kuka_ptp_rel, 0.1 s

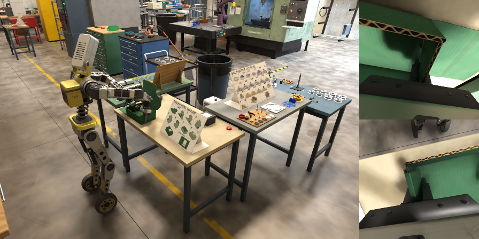R joints 81 28 -115 76 99 -69 42, 451 -169 28, -21 -1 -98, -6 100 0, 15. L joints 72 22 -105 89 52 -65 84, 483 67 26, 33 1 -94, -4 100 0, 3. Torso joints 470. Base. Camera -505 -1920 1120, 54 69 -48, 79 -61 0

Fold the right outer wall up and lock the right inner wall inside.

R: PTP_REL {A1 0.02, A2 -0.04, A3 -0.01, A4 0.01, A5 -0.01, A6 -0.02, A7 0.05}
R: GRIP(0.0)
L: PTP_REL {A1 0.00, A2 0.06, A3 0.00, A4 0.04, A5 -0.01, A6 0.04, A7 -0.01}
L: GRIP(0.0)
